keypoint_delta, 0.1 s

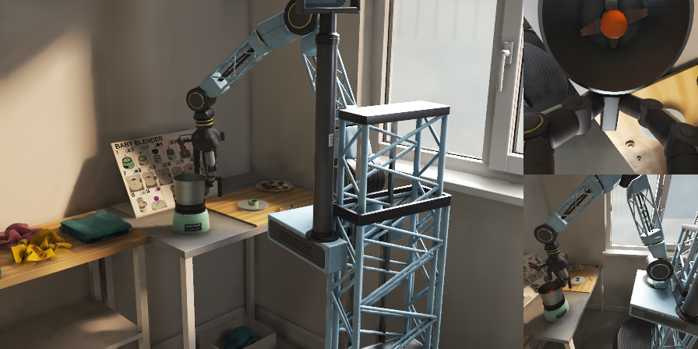R -184 581 2079, 7 100 6, -26 -4 97, 13, tips 0 -19 174, 30 95 176, 0 17 177, -30 108 170. Base. Camera 776, 0 27 96, 100 0 0

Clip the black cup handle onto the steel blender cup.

R499504501497500510503501486t500525488i500501500m500461479r500500500 B500500500
